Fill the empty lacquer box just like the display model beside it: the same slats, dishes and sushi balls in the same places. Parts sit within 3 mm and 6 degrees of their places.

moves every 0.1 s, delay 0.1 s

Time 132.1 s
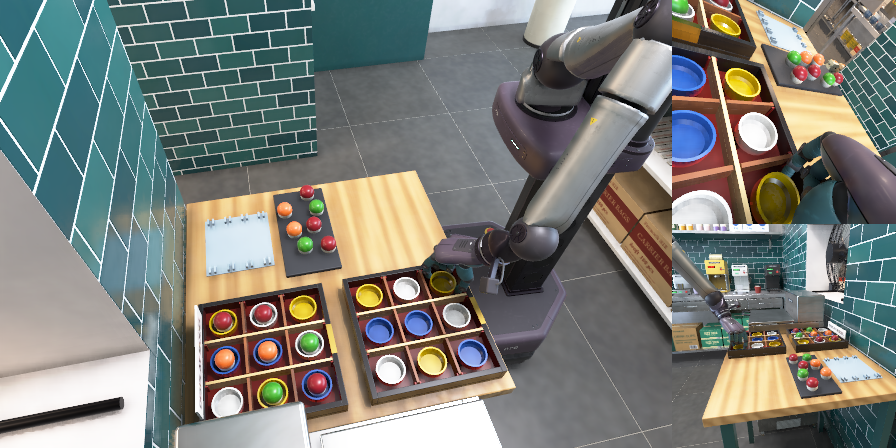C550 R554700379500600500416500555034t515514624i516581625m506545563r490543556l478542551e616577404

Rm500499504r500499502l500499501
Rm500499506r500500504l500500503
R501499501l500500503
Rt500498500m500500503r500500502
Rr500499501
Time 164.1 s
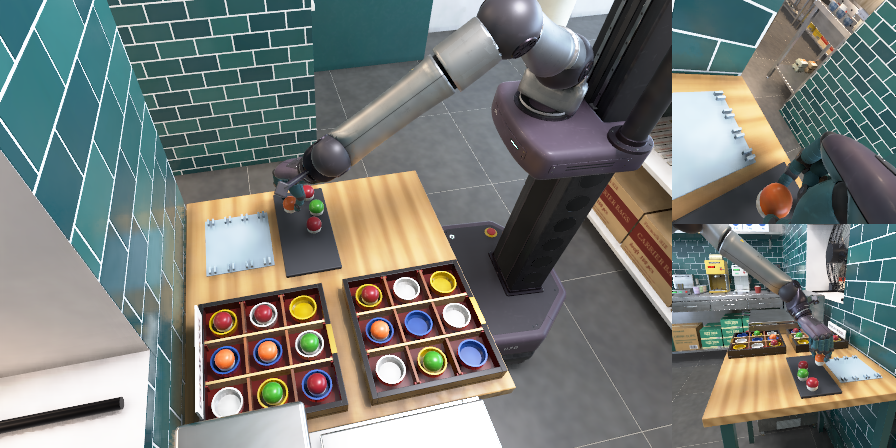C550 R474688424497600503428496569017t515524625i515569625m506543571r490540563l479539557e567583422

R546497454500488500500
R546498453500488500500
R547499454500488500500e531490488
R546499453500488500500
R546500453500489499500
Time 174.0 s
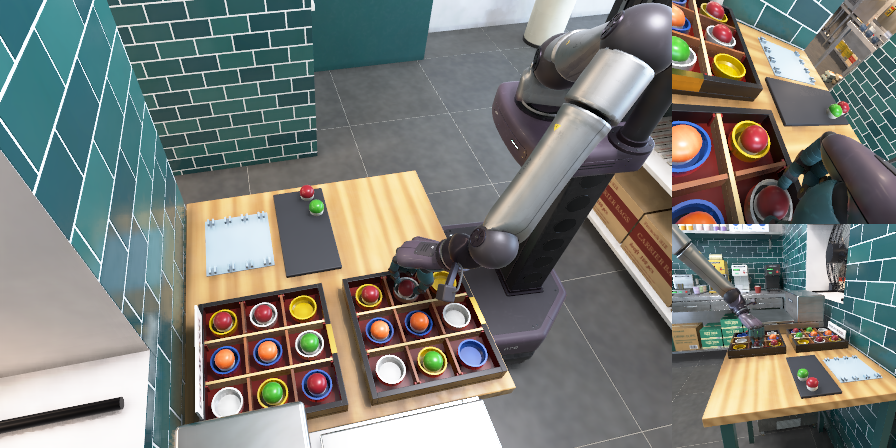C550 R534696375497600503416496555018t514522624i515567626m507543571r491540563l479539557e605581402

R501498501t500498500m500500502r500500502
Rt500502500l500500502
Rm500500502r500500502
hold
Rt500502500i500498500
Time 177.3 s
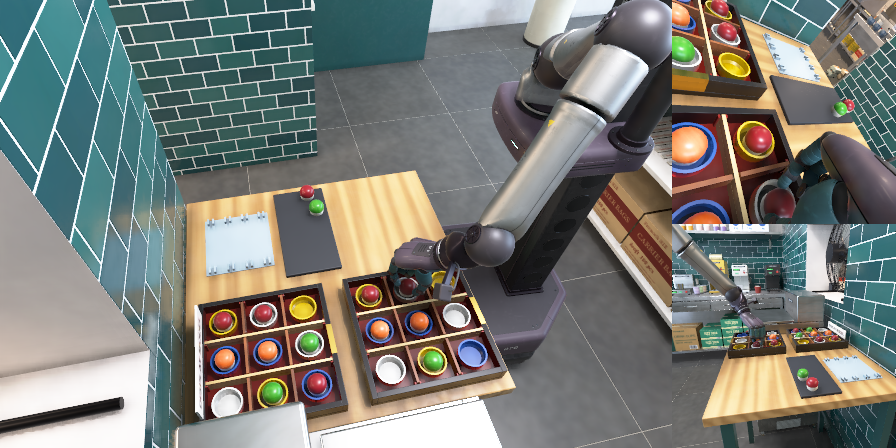C550 R534696374500600500416500555015t515525625i515567626m506544574r490541566l478539560e603580404

Rt500504499i500495499m500500497r500500497
R501500502l501500498
hold
R502500504
R503499505m500500499
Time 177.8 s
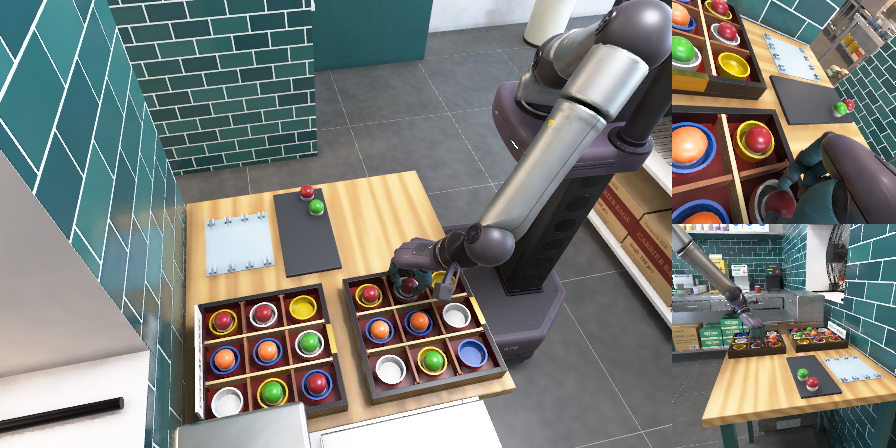C550 R534696374500600500416500555012t515527624i515565625m506544571r490541563l479539557e603580404

R503499505
R503499504t500501500i500499500
R502499502t500500499i500501500m500500501
Rt500498500i500502500
R501499501t500496500i500504500
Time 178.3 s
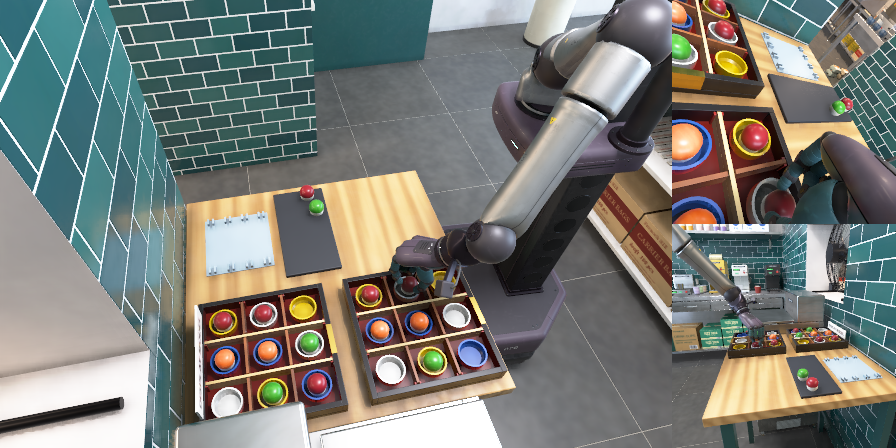C550 R535696375500600500416500555013t515526624i515565626m506544571r490541563l479539557e604579404

Rt500495501i500505500
Rt500497500i500506500r500500501
Rm500500502r500500502l500500502
hold
R501499502t500498500i500502500m500500502r500500502
R503499505l500500501
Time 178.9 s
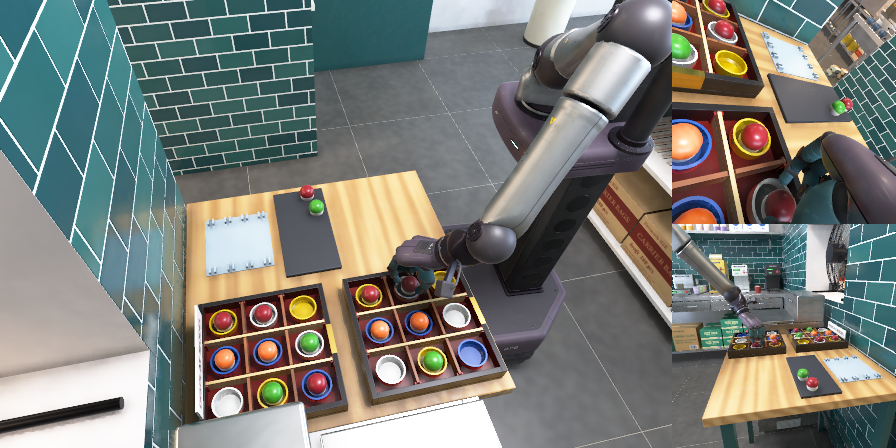C550 R535696375500600500416500555021t515522624i516572626m506544573r490541564l479539558e604579404

R506499508m500500501
R506499508
R504500505
R502500502i499500500
hold
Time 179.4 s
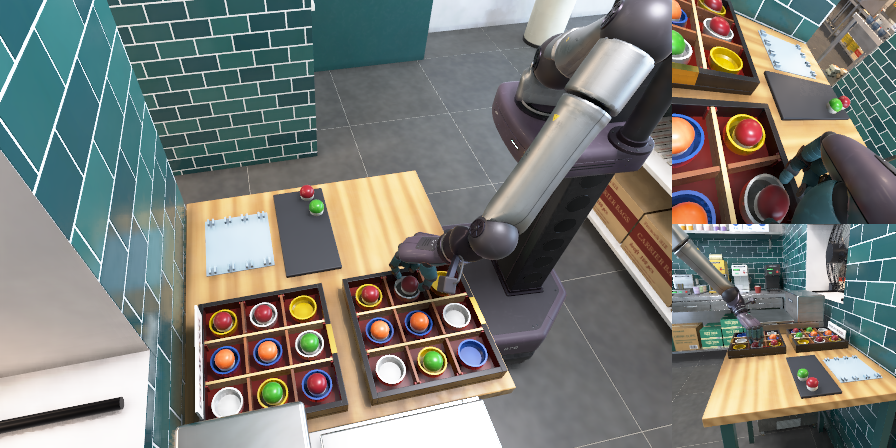C550 R536696377500600500416500555023t515520624i516574626m506544574r490540566l479539559e605578405

hold
Rt500504500i500494500
hold
Rt500504500i500494499
Rt500503500i500495499
Rt500503500i500496500
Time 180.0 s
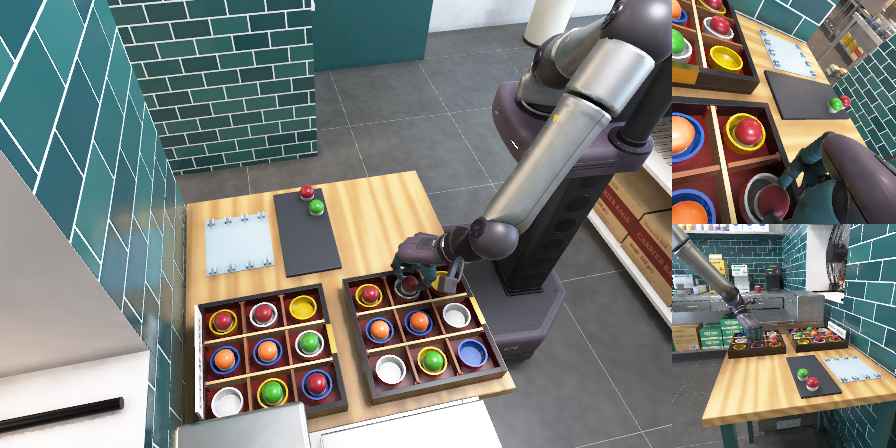C550 R536696377500600500416500555017t515524624i515569626m506544574r490540566l479539559e605578404

Rt500501500i500498500
Rm500500498r500500499l500500499
Rt500503499i501496499m500500497r500500498l500500498
hold
R500499500r500500498
R499499499t500503500m500500499l501500499
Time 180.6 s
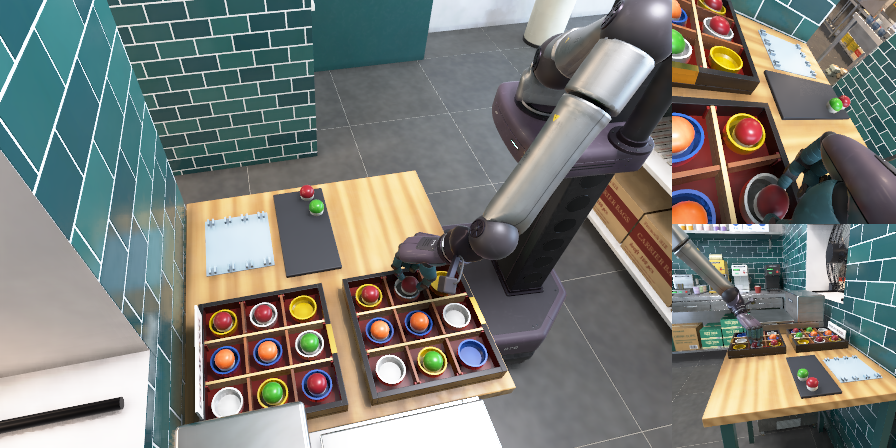C550 R536696377500600500416500555016t515525624i516567625m506544571r490540564l478539558e605578404

R498499498
R497500497
R497499497
Rt500502500i500499500
Rt500499500i500501500
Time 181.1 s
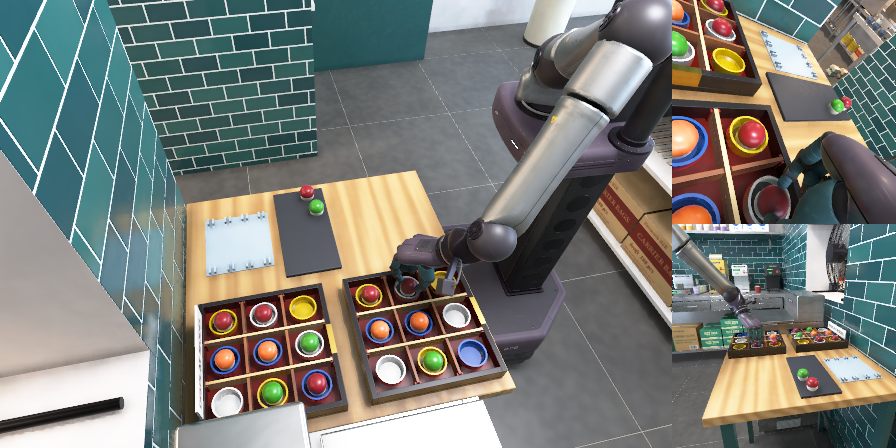C550 R535696376500600500416500555015t515525624i516566625m506544571r490540563l479539557e604579404

Rt500497500i500502500
Rt500496500i500503500
hold
Rt500499500i500503500m500500502r500500501l500500501
Rr500500502l500500502
Ri499502500m500500502
R501498501t500495500i499506500m500500502r500500502l500500502
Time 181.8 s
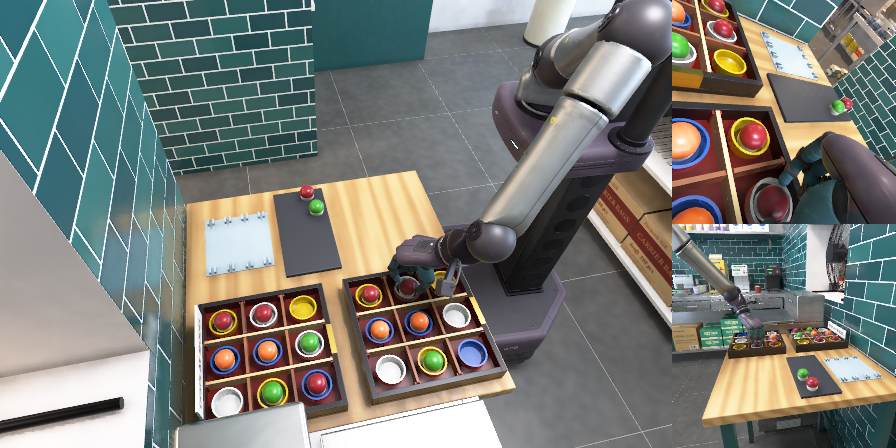C550 R535696376500600500416500555021t515521624i516571625m506544572r490540564l479539558e604579404

R501496501t500488500i499513500
R501494501
Ri500507500
hold
hold
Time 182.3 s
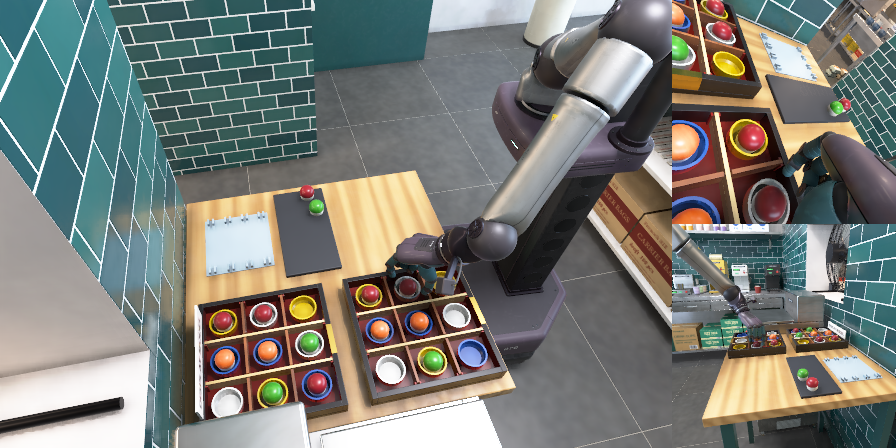C550 R535695376500600500416500555039t515510624i515584625m506544574r490540566l479539560e604578405

R501499501
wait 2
R501507501
R500514500
R500515500
R500510500t500507500i500496500
R501504501
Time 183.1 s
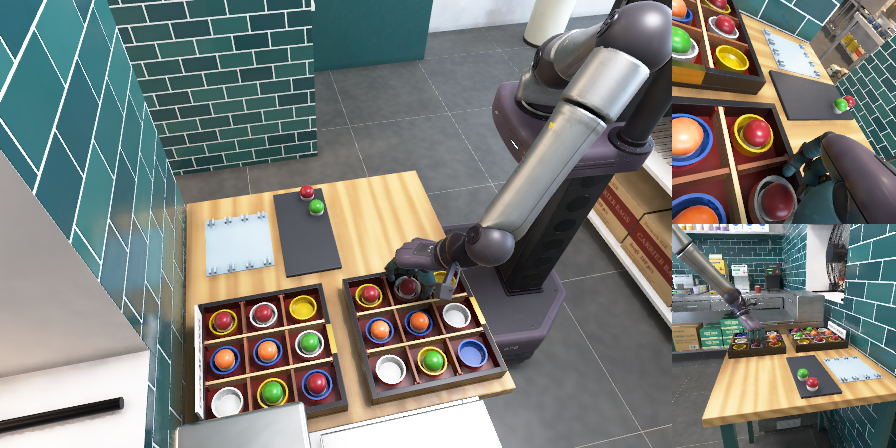C550 R535698375500600500416500555039t515510624i515584626m506544574r490540566l479539560e604581403

R501501502i500495500
Rt500499500i500495500
Ri500499500
R500499500t500504500i500497500
R500499499t501509499i501492499m500500497r500500497l500500497
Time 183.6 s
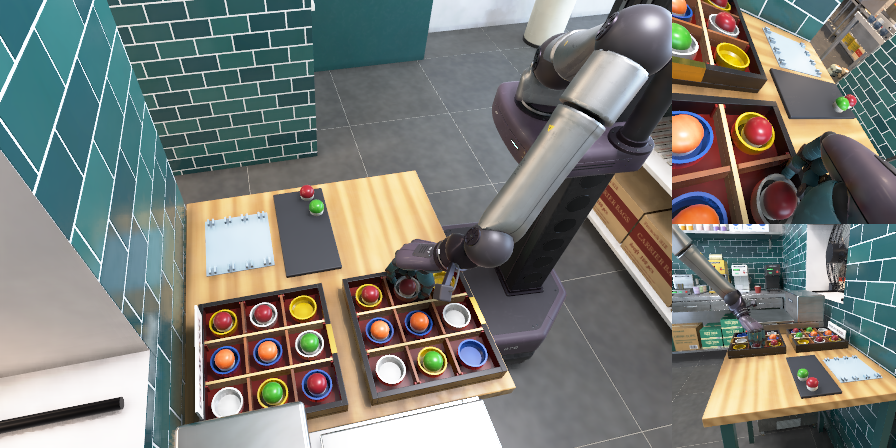C550 R535699376500600500416500555033t515513625i515579626m506544574r490540566l479539560e604581402

R499499499t501509499l501500497
R499499499t501506499i501494499r500500498l501500499
Rt500501500i500499500m500500501r500500501l500500501
R501498500t500498500i500502500m500500503r500500502l500500502
R501498501t500496500i500504500r500500502
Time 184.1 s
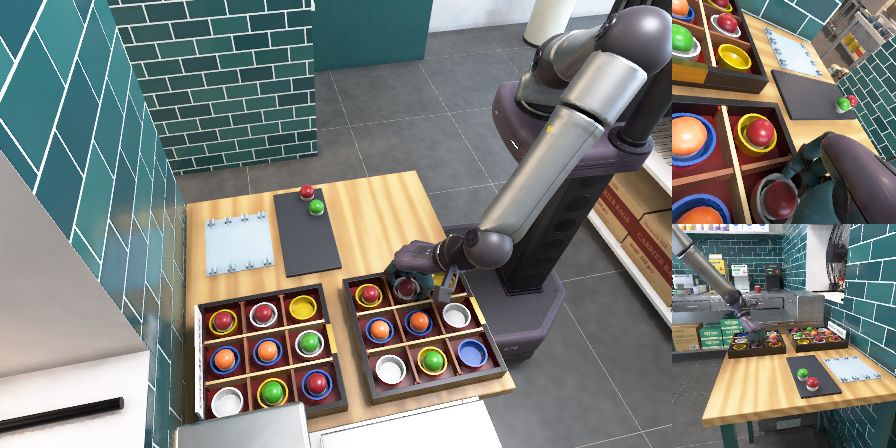C550 R535699375500600500416500555032t515515624i515579625m506544572r490540564l479539558e603582402

Rt500496500i500504500l500500501
Ri500504500
Ri500502500
Rr500500501
hold
R499490503
R497475506
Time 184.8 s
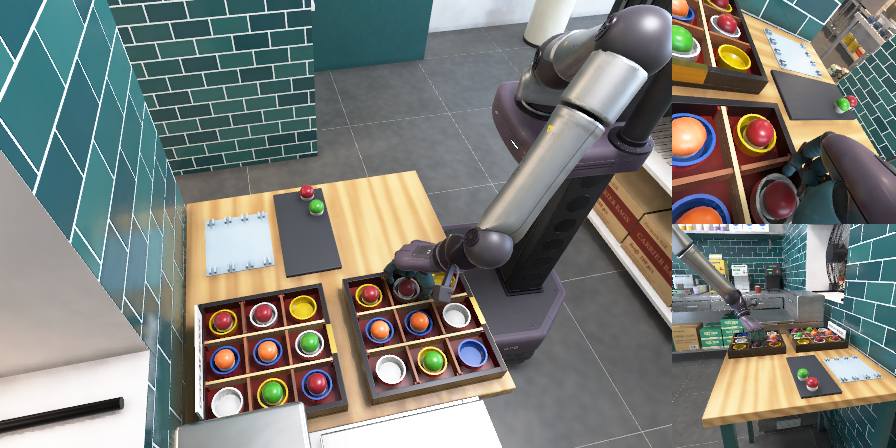C550 R535699375500600500416500555038t515510624i515584625m506544574r490540566l479539559e603582402

R488465517
R477467533e490475523
R466478547500500501500e483481521
R461489554501500501500e480487518
R459496556t500505500i500495500
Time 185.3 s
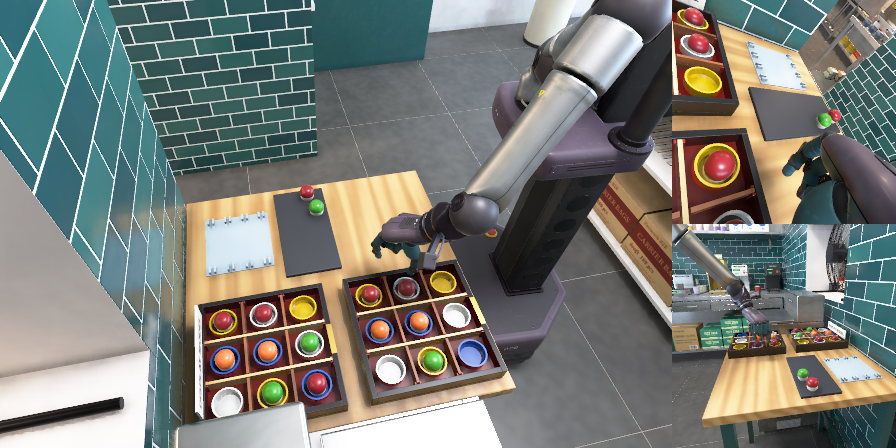C550 R526688386500600500416500554038t515510624i515584625m506544574r490540566l479539559e601573409

R459499557
R458499557500500501500t500501500i500499500
R459499557t500505500i500495500m500500499r500500499l500500499
R459499557500500502500t500501500i500499500m500499500r499500500l500500501
R459499557t500503500i500495500r500500499l501500500
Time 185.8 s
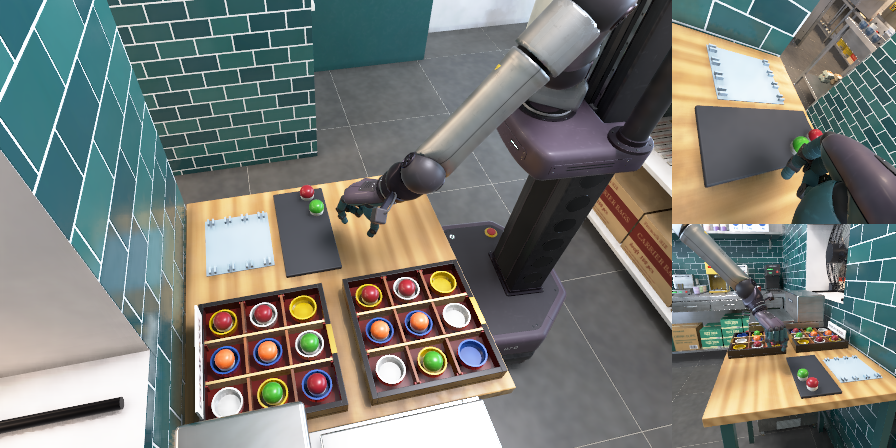C550 R508688409499600501416499554030t515516624i515578625m506544574r490540566l478539559e591571416

R458499557501500502500t500499500i500501500m500500501r500500501l500500501
R458499557
R459500556
R460501555
R465505549500501501500e468508521
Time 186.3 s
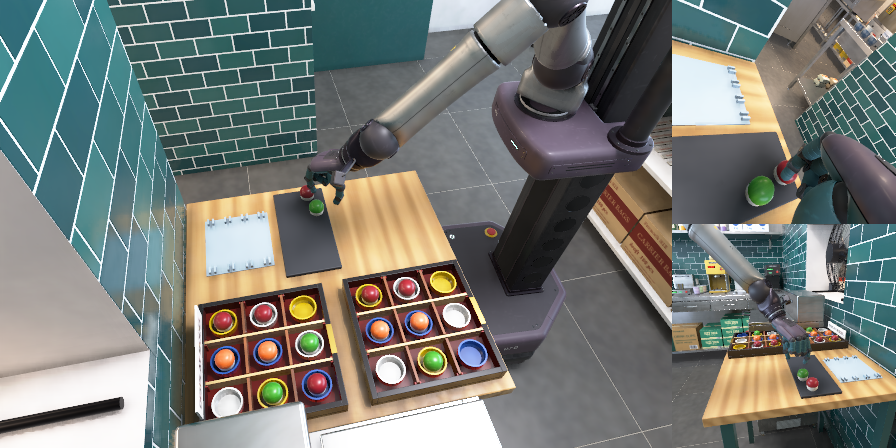C550 R490688432498600502416497554031t515515624i515578625m506544575r490540567l478539560e578572423

R473510538e472512514
R483511525e481512507
R492508512e490508502
Re496504500
R500500502
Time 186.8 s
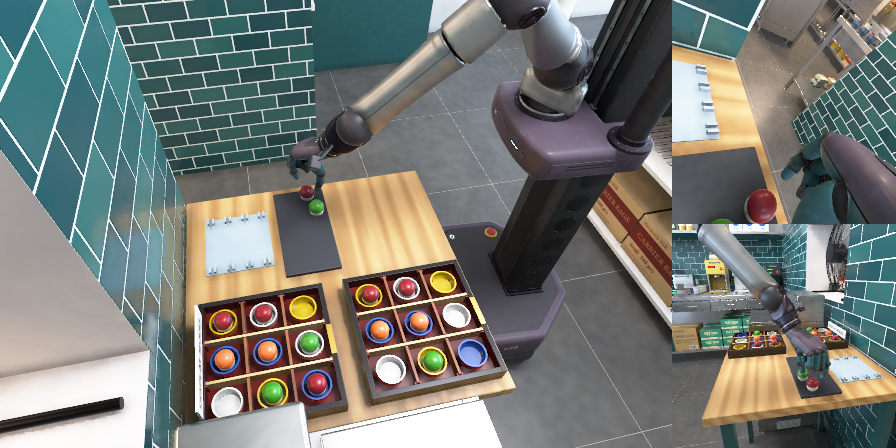C550 R481692445497600502416497555031t515515624i515578625m506544575r490540567l478539560e568576429

hold
hold
R501507501
R501514500
R501519500
R501517500t500506500i500494500
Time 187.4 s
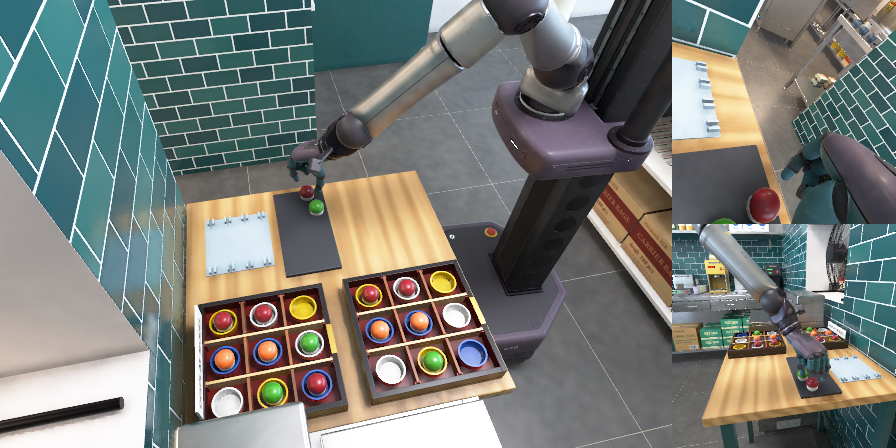C550 R480694445497600502417496555031t515515624i515578625m506544575r490540567l478539560e567578428

R501512501t500512500i500488500
R501507501t500502500i500496500r500500499
Rt500503499i500497499m500500498r500500498l501500498
Rt500503499i500497499m500500497r500500497
Rm500500497l501500498
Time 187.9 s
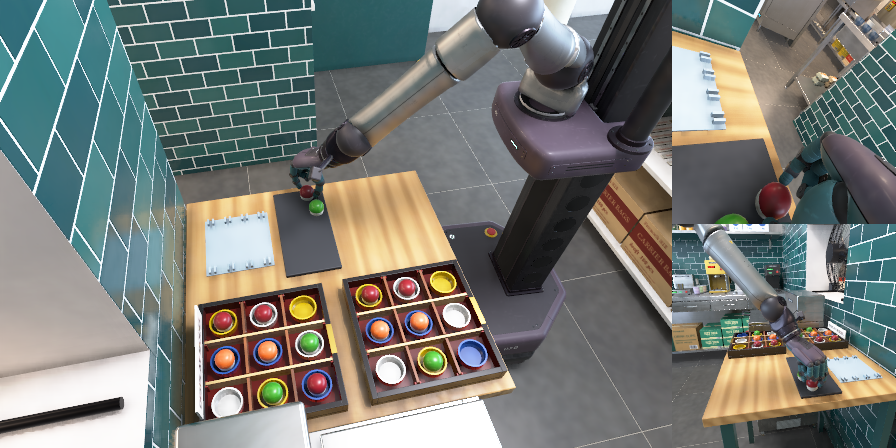C550 R481699445497600502417496555020t515522624i515571625m506544574r490540565l479539559e565582425

Rm500500498l500500498
Rr500501499
Rm500500499
R502490499500499500500
R504474497500498500500r500500499
R512463487500495501500
R523462473500492501500
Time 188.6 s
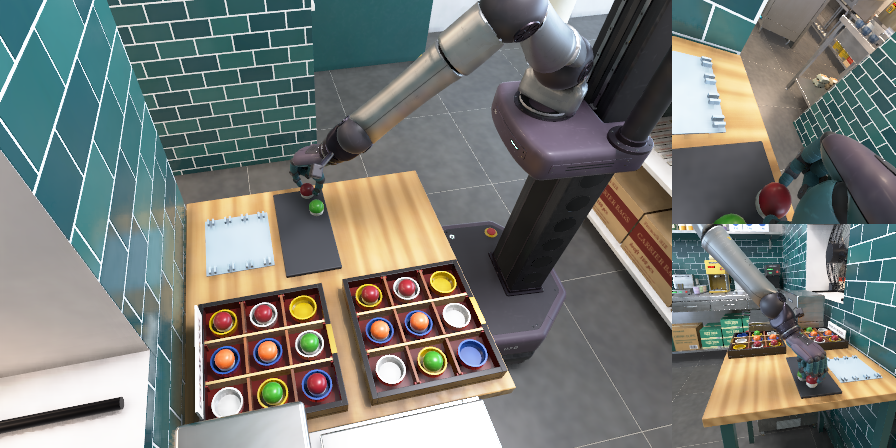C550 R481694444497600502416496554018t515523624i515569625m507544570r490541563l479539557e566580426

R534473459500490500500e536475494
R540485450500489500500e537482488
R542494448500489499500
R543498447500488500500
R543499447500488500500
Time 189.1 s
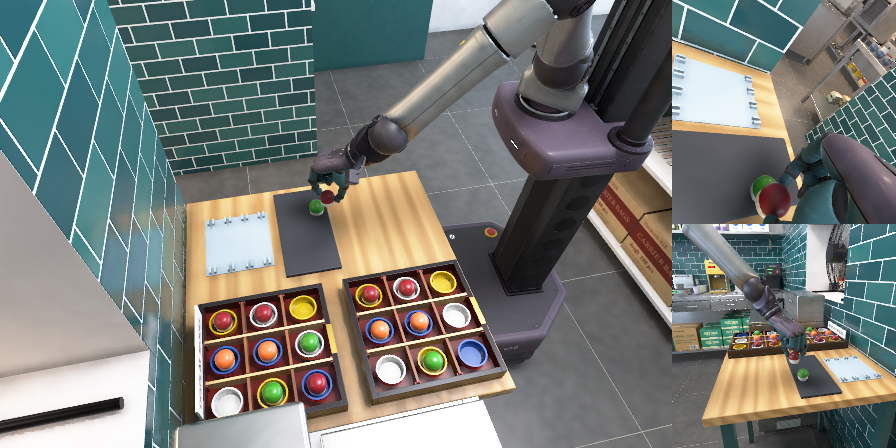C550 R495686426496600501409496541018t515524624i515569625m507544570r490541562l479539556e581570423

R544500446500488500500
R543500446500489500500
R543499446500489500500
R543499447500489500500
R544499447500488499500
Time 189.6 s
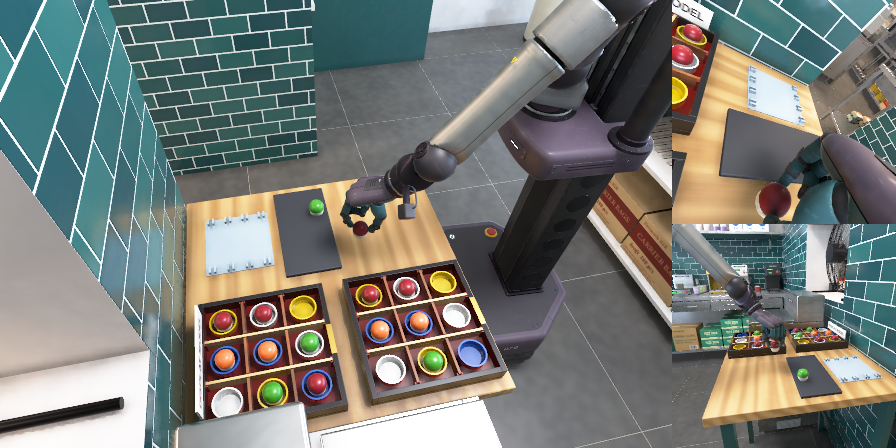C550 R513686403495600501403495525018t515524624i515569625m507544570r490541562l479539556e597568416

R544499447500488499500
R543499446499488500500e523499495
R543499446499488500500e522501495
R543499446500488500500e520502494
R543499446500488500500e520504493
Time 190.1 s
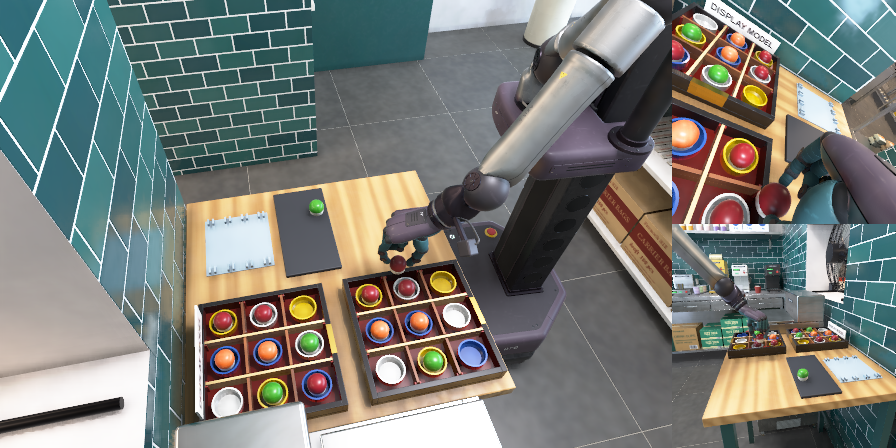C550 R531686380496600500400496508018t515524624i515569625m507544570r490541562l479539556e609568413

R543499446500488500500
R543499447499489500500
R544499447499489500500
R543500447500489500500
R542502448500488500500
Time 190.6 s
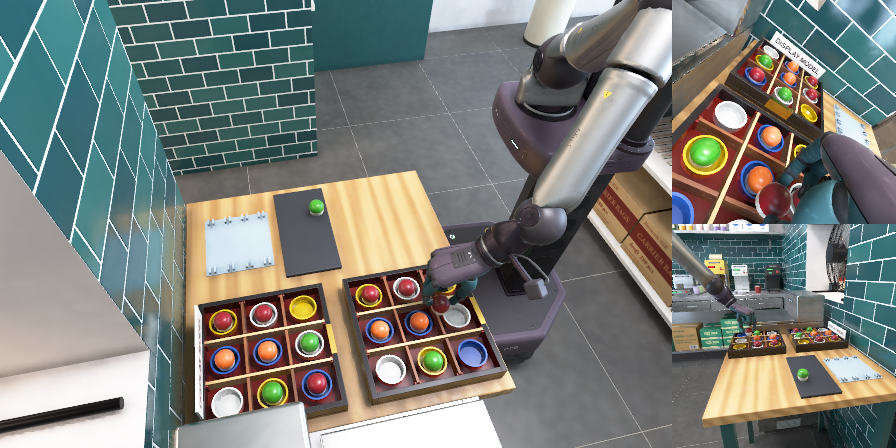C550 R550686357495600499401495491018t515524624i515569625m507544570r490541562l479539556e617570410

R536507456500490500500
R527514467499493499500
R517515480
hold
R503504497500499500500
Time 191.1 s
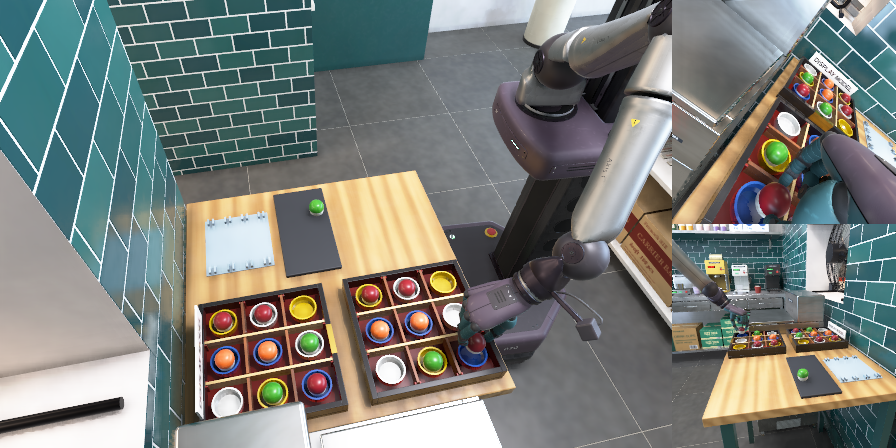C550 R562690341496600499402496480018t515524624i515569625m507544570r490541562l479539556e621576405

hold
R500499501
hold
R500500501
R500508500
R499515499
R500517499
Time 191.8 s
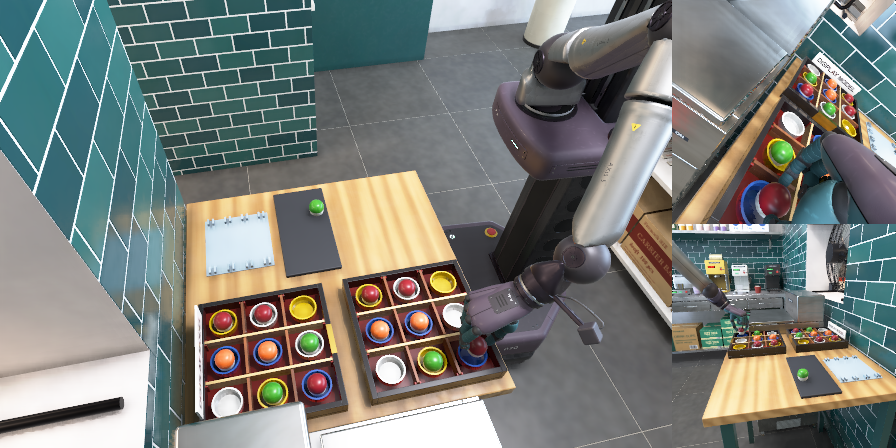C550 R562691341496600499402496479018t515524624i515569625m507544570r490541562l479539556e621577404

R500513500
Rt500501500i500499500
Rt500499500i500501500
R500498501t500498500i500502500
Rt500498500
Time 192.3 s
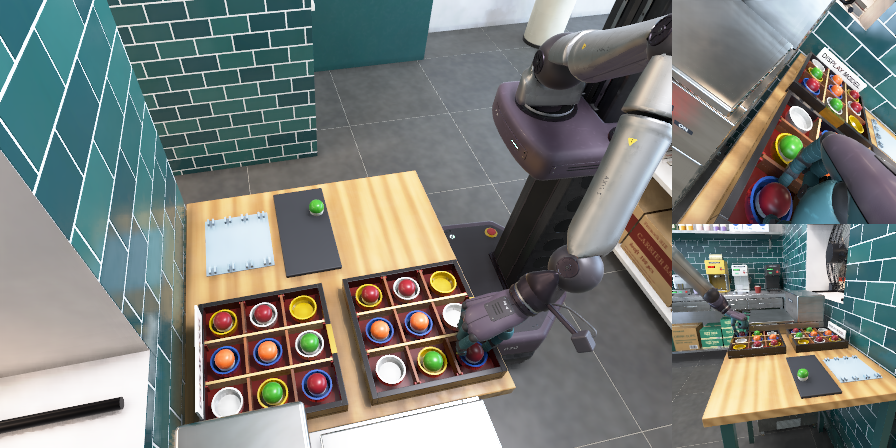C550 R562696340496600499402496479018t515524624i515570625m507544570r490541562l479539556e622581401

Ri500502500
Rt500499500m500500501r500500501l500500501
Ri500501500m500500502r500500502l500500502
Rt500499500i500501500m500500503
R499491503500501500500r500500502l500500502
R497476506500502500500m500500502
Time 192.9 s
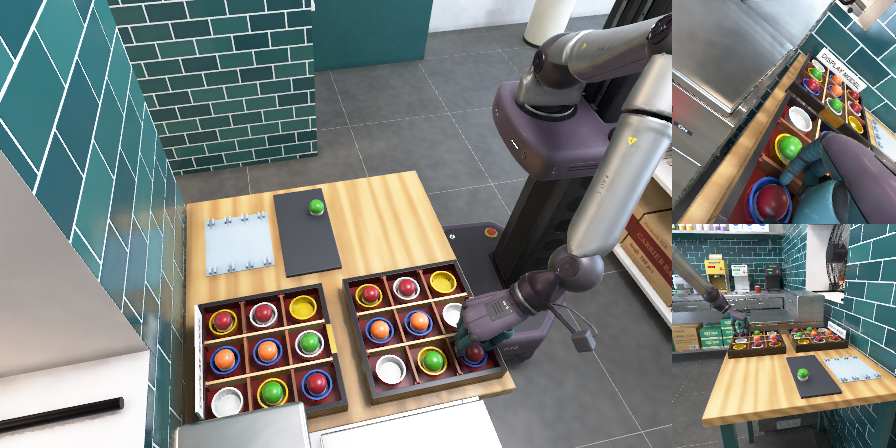C550 R562696340496600499402496479022t515521624i515573625m507544573r490541564l478539558e621580401

R489466516500505500500t500494500i500506500r500500502
R477467531500509500500
R466478544500513500500e486480517
R460489551500515500500e484486513
R457496553500515500500e483491509
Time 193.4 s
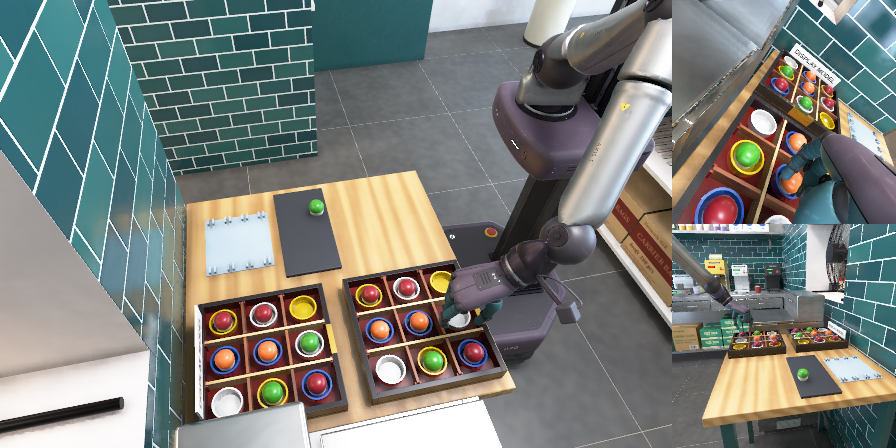C550 R554685350496600499401496490030t515516624i515578625m507544574r490541566l478539559e619572408

R457499554500515500500e483494507
R457499555500515500500e482495506
R458499555500515501500e481496506
R458499555500515500500e480498506
R458499554501515500500e478499505
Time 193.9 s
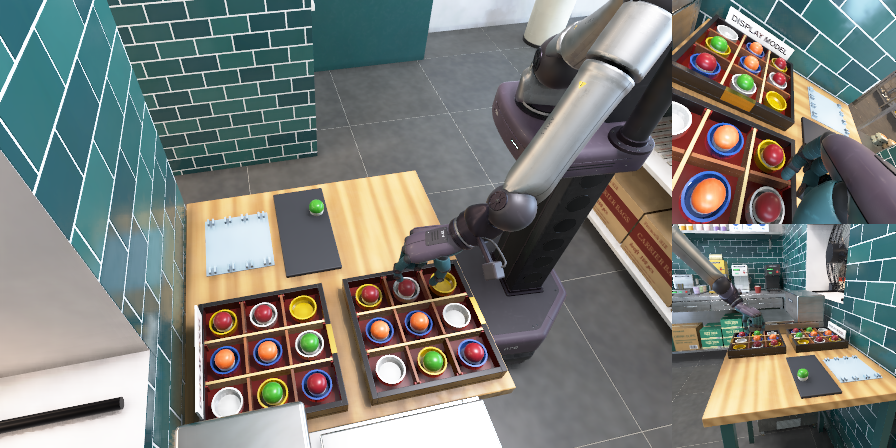C550 R536685373496600500401496512031t515515624i515579625m507544574r490541566l478539559e611569411

R458499555500515500500e476500505
R458499554500515500500e474501506
R458500555500515501500e472502506
R458500554500515500500e470504507
R457499555500515500500e469504508
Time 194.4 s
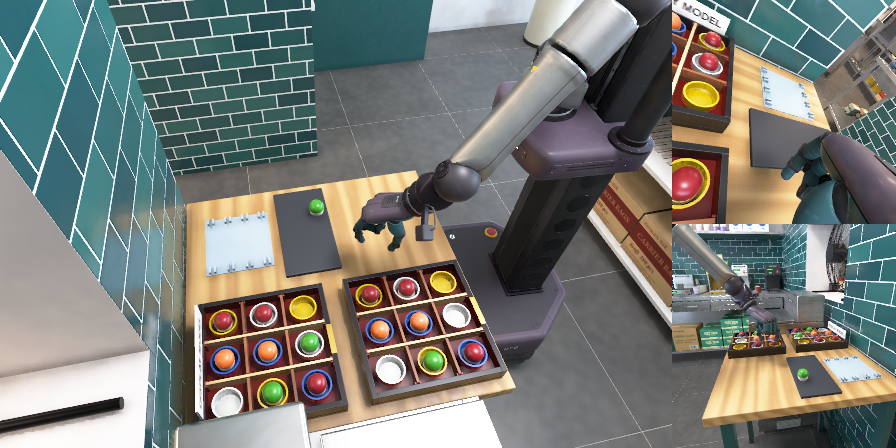C550 R517685395496600501406496534031t515515624i515579625m507544574r490541566l478539559e601569414

R457499555500515500500e468505509
R458499555501515500500e466506511
R458499554501515501500
R459501553500515501500
R460504551500514501500
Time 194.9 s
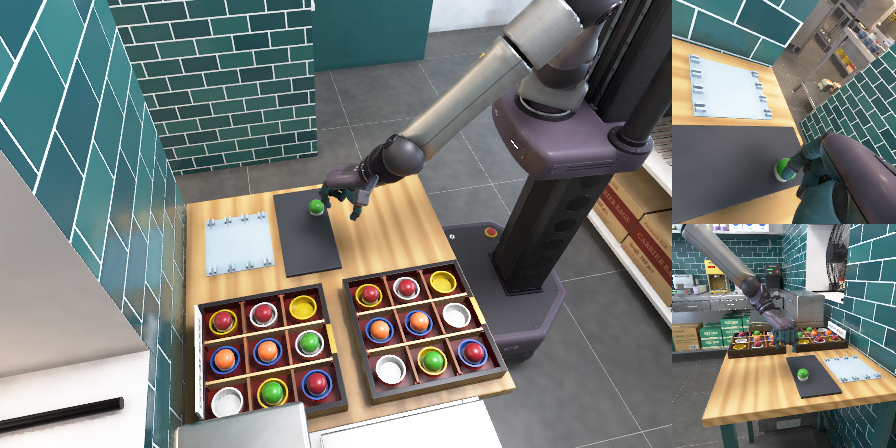C550 R499685418497600502416496553031t515515624i515579625m507544574r490541566l478539559e587571418

R467511544500512500500
R476518532500509500500
R487519519
R494513509
hold
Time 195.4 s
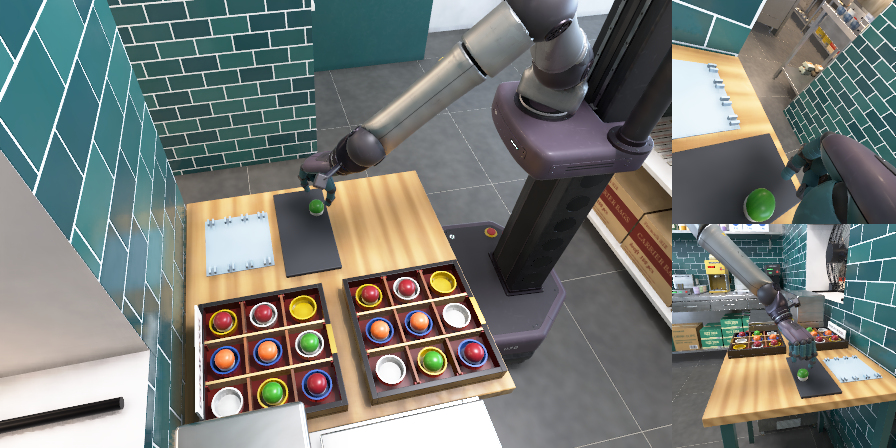C550 R487691432497600503424496565031t515515624i515579625m507544574r490541566l478539559e574577421

hold
hold
hold
R501507500
R501515499
R501519499
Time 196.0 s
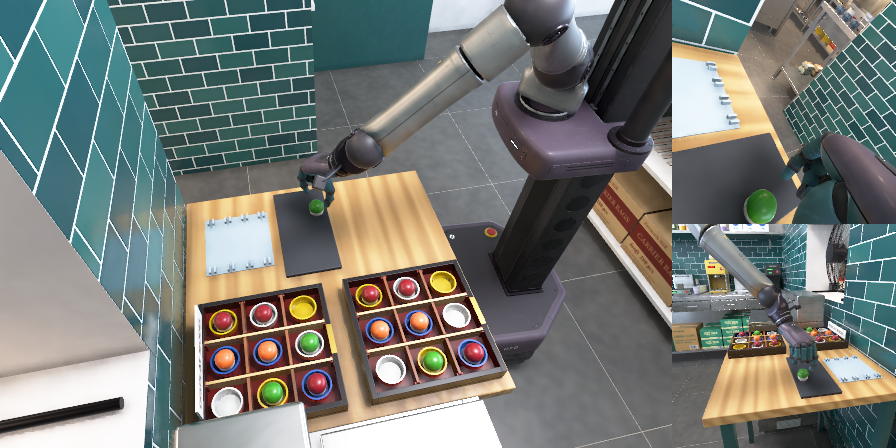C550 R487693433497600503424496565031t515515624i515579625m507544574r490541566l478539559e574578420

R500517500t500506500i500494500
R500512501t500512500i500488500
R501507501i500489500
Rt500502500i500498500m500500499r500500499
Rt501500500i501500500m500500498r500500498l501500499
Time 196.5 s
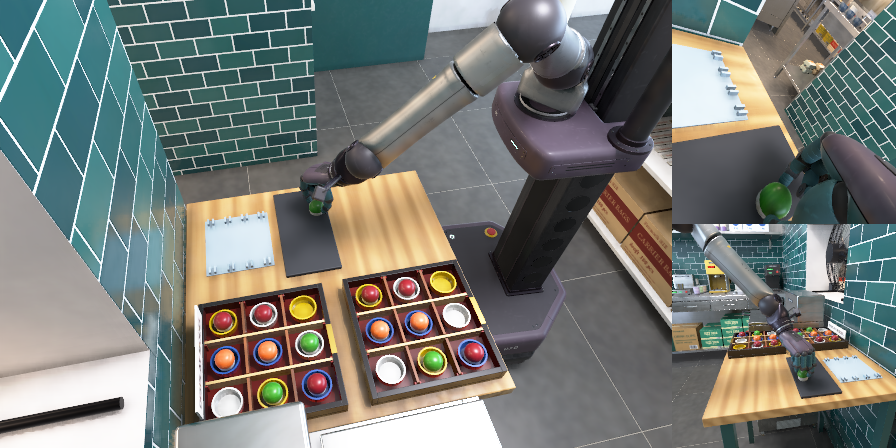C550 R487699432497600503424496565018t515524624i515570625m507544574r490541566l478539559e572583417

Rm500500497r500500497l501500498
Rt500503500i500497500
Rl500500498
Rm500500499
R501491500t500503499i500496499r499500499
R503476498500499500500
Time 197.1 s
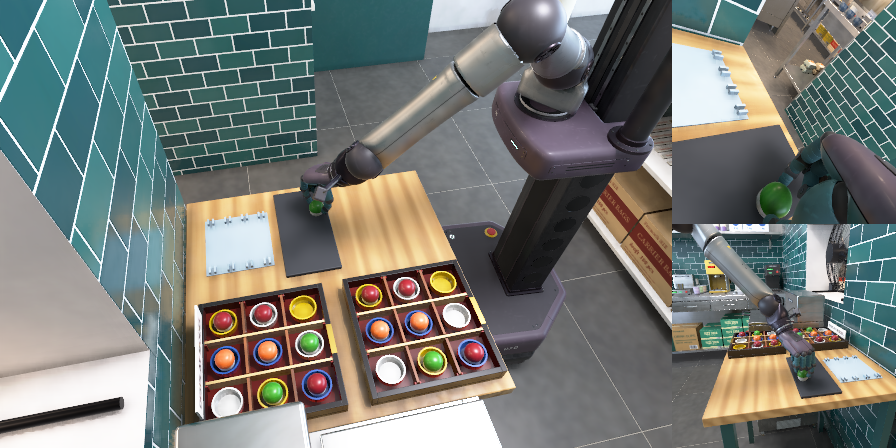C550 R487699432497600503424496565018t515524624i515570626m507543571r491541563l479539557e572583417

R511464490500497500500
R523462478500494500500t500504500
R535472467500492500500e535473500
R542484459500491500500e537481494
R545493456500491500500e536487490
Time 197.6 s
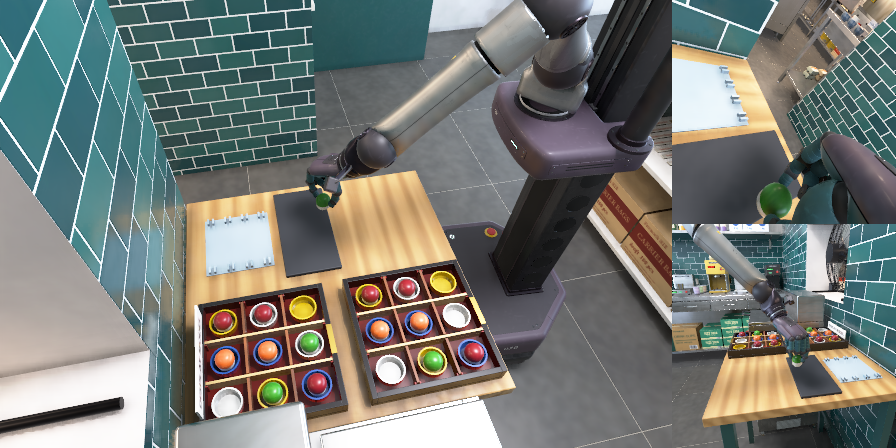C550 R493687426497600502421496561017t515524624i515569625m507544570r490540563l479539556e580574419

R547497455500490500500
R547499454500490500500
R547499454500490500500
R546499454500491500500
R547499455500491500500
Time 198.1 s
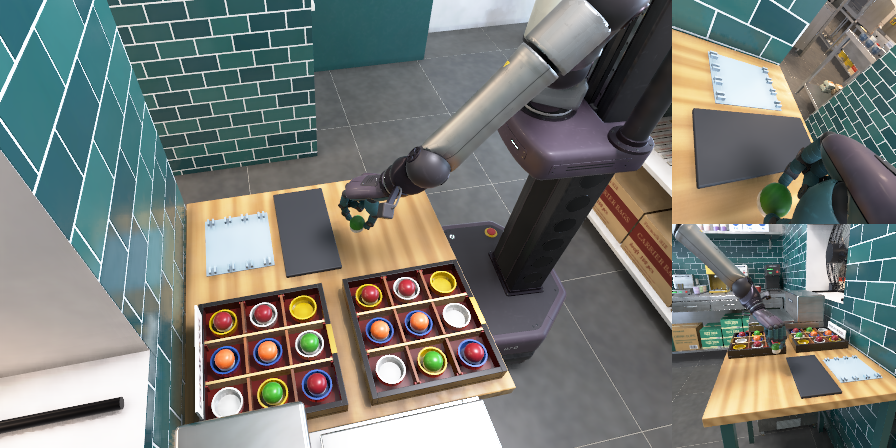C550 R512686407496600502413495549016t515525625i515569625m507544570r490540563l479539556e596570414

R547499455500491499500
R547499454500490499500
R547499454500490499500
R547500454499490500500
R547499454499491500500e523501496
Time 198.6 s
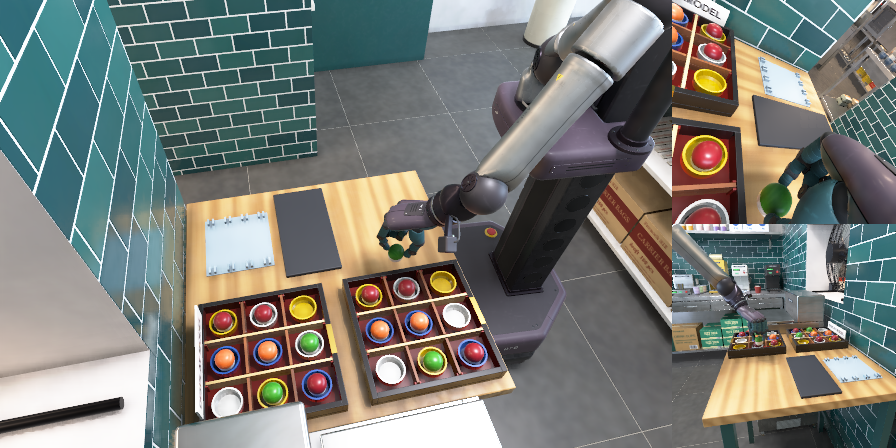C550 R532685387496600502407496536016t515525625i515569625m507544570r490540563l479539556e609569412

R546499455500491500500e521503496
R546500455500491500500e519504495
R544503457500491500500
R539508463500492500500
R529513472
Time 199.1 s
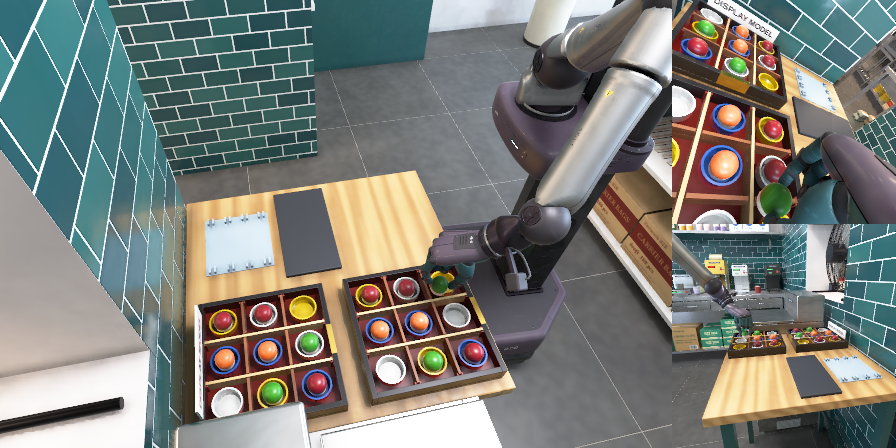C550 R551686368496600501403496524016t515525625i515569625m507544570r490540563l479539556e619570410

R518514483499497500500
R508510493
hold
hold
hold
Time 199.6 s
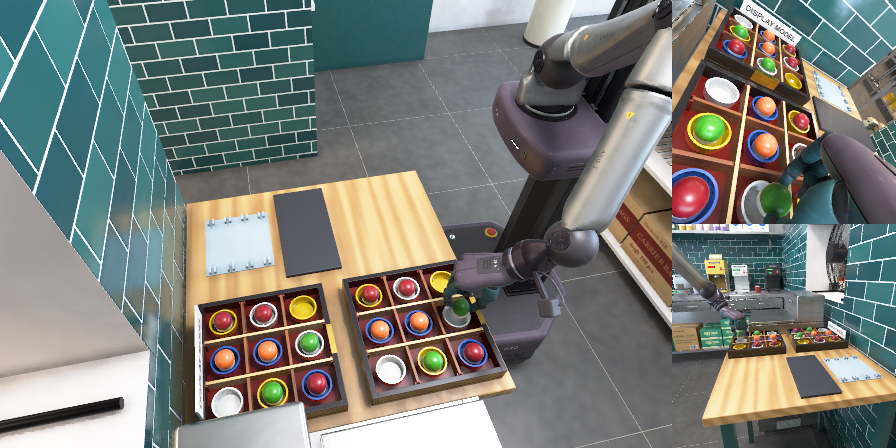C550 R559690360496600500402496519016t515525625i515569625m507544570r490540563l479539556e623574406

hold
R499508500
R499516499
R499518499
R500514499t500502500i500498500
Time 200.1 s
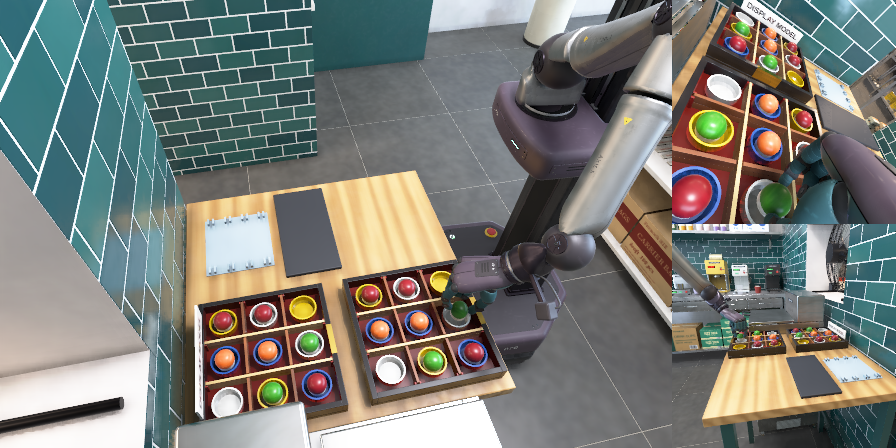C550 R558694360496600500402496519016t515525625i515569625m507544570r490540563l479539556e622576405

Rt500501500i500499500
R500501501t500499500i500501500
Rt500497500i500503500
Rt500496500i500504500
Rt500496500i500502500m500500501r500500501l500500501
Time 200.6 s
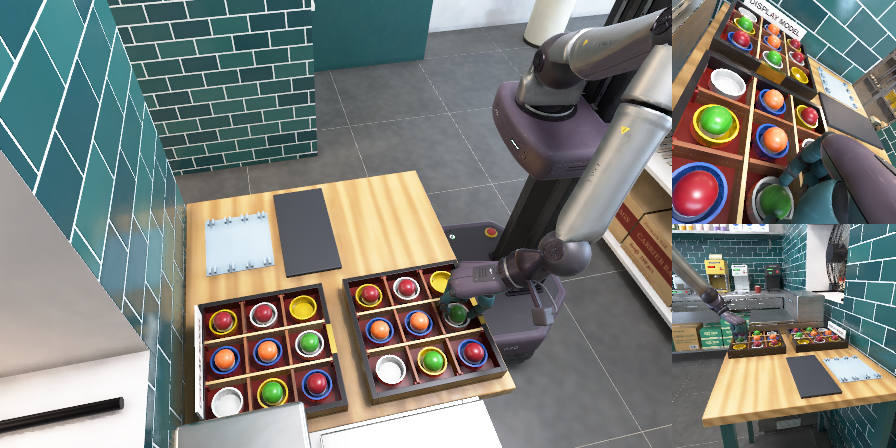C550 R558696359496600500402496519019t515523625i515571625m507544570r490540563l479539556e622578403

Ri500501500m500500502r500500502l500500502
Rm500500503
Rr500500502l500500502
R501491501
R500478501r500500501l501500501
R499462501t501489500i500511500m500500501
